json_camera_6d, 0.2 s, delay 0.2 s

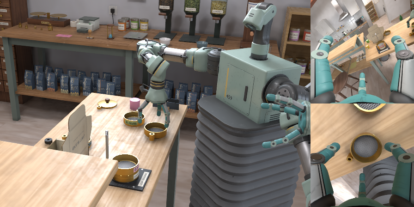R -1 69 1641, -6 92 39, 96 -5 27, 117, tips 0 -67 147, 58 33 147, -57 33 147. L 322 36 1078, -98 -4 18, 18 -35 92, 142, tips 0 82 147, 71 -41 147, -71 -41 147. Base. Camera 801, 4 -91 -40
{"right": {"position": [-0.001, 0.069, 1.641], "rotation": [-0.264, -0.387, 0.883, 0.963, -0.050, 0.266], "gripper": 0.117, "thumb": [0.000, -0.067, 0.147], "index": [0.058, 0.033, 0.147], "middle": [-0.057, 0.033, 0.147]}, "left": {"position": [0.322, 0.036, 1.078], "rotation": [-0.024, -0.936, -0.351, 0.185, -0.349, 0.919], "gripper": 0.142, "thumb": [0.000, 0.082, 0.147], "index": [0.071, -0.041, 0.147], "middle": [-0.071, -0.041, 0.147]}, "base": [0.000, 0.000, 0.000]}

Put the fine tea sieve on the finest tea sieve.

{"right": {"position": [0.002, 0.084, 1.661], "rotation": [-0.279, -0.398, 0.874, 0.959, -0.076, 0.271], "gripper": 0.118, "thumb": [0.000, -0.067, 0.147], "index": [0.058, 0.033, 0.147], "middle": [-0.058, 0.034, 0.147]}, "left": {"position": [0.321, 0.037, 1.078], "rotation": [-0.023, -0.936, -0.351, 0.184, -0.349, 0.919], "gripper": 0.142, "thumb": [0.000, 0.082, 0.147], "index": [0.071, -0.041, 0.147], "middle": [-0.071, -0.041, 0.147]}, "base": [0.000, 0.000, 0.000]}
